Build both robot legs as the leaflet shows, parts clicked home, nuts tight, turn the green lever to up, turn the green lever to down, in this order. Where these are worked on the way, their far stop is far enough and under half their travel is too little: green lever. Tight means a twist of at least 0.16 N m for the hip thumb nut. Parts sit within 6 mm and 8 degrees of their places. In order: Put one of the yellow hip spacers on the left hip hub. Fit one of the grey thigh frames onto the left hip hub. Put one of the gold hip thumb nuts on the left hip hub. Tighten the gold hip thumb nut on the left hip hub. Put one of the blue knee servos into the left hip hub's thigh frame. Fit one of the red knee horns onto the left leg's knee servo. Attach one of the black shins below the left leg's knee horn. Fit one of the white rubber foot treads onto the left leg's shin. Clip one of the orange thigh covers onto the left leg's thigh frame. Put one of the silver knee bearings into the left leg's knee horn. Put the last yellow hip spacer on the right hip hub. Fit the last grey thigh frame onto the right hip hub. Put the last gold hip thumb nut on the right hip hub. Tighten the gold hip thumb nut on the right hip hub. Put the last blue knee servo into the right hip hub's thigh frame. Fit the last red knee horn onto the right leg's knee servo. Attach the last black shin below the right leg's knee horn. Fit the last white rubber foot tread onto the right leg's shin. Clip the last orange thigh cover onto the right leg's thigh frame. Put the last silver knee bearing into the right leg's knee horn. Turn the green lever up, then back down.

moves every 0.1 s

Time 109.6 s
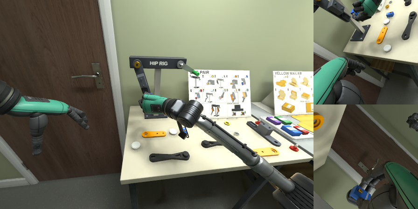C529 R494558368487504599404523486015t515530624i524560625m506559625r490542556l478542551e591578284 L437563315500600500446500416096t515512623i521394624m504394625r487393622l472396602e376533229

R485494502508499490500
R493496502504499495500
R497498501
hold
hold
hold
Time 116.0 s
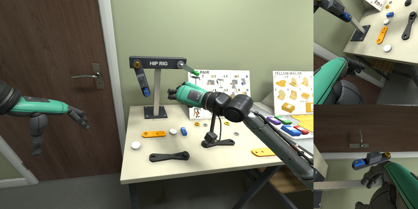C529 R528555362489553584411457515036t515521624i524572625m506572625r490540565l478539559e607578270 L437563315500600500446500416096t515512623i521394624m504394625r487393622l472396602e375533229

R559496491475520525500e516502473
R561496492475522523500e514501477
R562498492475524521500e511500481
R564498493476526519500e509497486
R565497493476527516500e508493491
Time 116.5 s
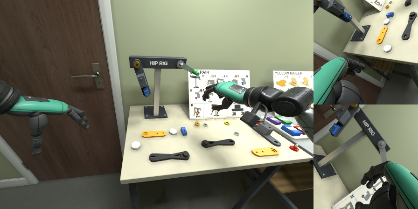C529 R561554356492582557450447569036t515521624i524572625m506572625r490540566l479539559e614578258 L437563315500600500446500416096t515512623i521394624m504394625r487393622l472396602e375533229

R565498493477528514500
R565498493478528512500
R566500494479528509500
R566499495480528506500
R565500494481528504500
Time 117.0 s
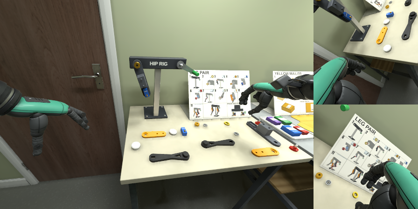C529 R596555352497597524502476597036t515521624i524572625m506572625r490540566l479539559e619570256 L437564315500600500446500416096t515512623i521394624m504394625r487393622l472396602e375533229

R565500494482527503500
R566501494483525501500
R566502494485523499500
R566504494491515499500
R566505493496507499500
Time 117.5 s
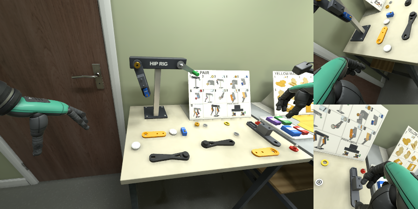C529 R631556348499600501538499593036t515521624i524572625m506572625r490540566l479539559e624556256 L437564315500600500446500416096t515512623i521394624m504394625r487393622l472396602e376533229

R566507493498503499500
R564509493
R556512494
R545513496
R529513497
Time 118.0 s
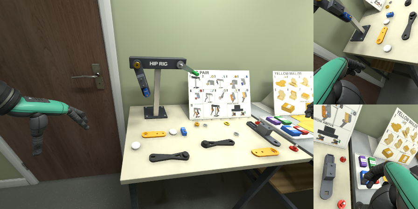C529 R660562345499600500539501592036t515521624i524572625m506572625r490540566l479539559e625555255 L437564315500600500446500416096t515512623i521394624m504394625r487393622l472396602e375533229

R515511498
R506507499
hold
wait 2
Rt500499501i500502501m500499500
Rt500492502i499510502m500492496
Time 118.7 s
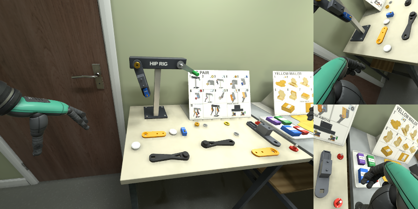C529 R662565345500600500539500592037t515520625i524574626m506572625r490540566l479539559e625556254 L437564315500600500446500416096t515512623i521394624m504394625r487393622l472396602e375533229

Rt500481502i496522502m499479480
Rt500473499i495528499m500473461
Rt500475497i494522496m501482457
Ri495511497
Rm500499491
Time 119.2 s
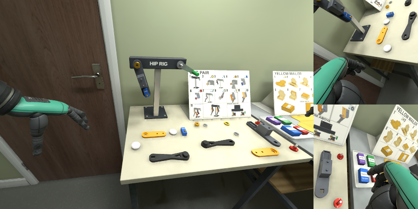C529 R662565345500600500539500592071t515489623i516606624m506544576r490540566l479539559e625556254 L437564315500600500446500416096t515512623i521394624m504394625r487393622l472396602e375533229

Rm500500497
hold
R500504500t500505501i499496501
R500512500500499500500t500511501i499490501
R500527500500495500500t500514501i500488500
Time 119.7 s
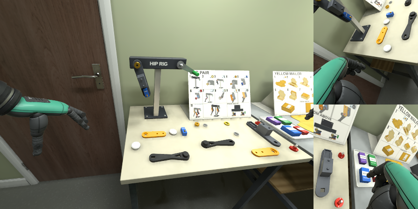C529 R662568345500600500538500593059t515496624i515595626m506544575r490540566l479539559e624558254 L437564315500600500446500416096t515512623i521394624m504394625r487393622l472396602e376533229

R500544501500490500500t500512498
R500553500500488500500t500510492i500491490
R500551500500488500500t501512484i501488483
R500540500500490500500t501510485i501489484
R500526500500494500500t500507492i500498495
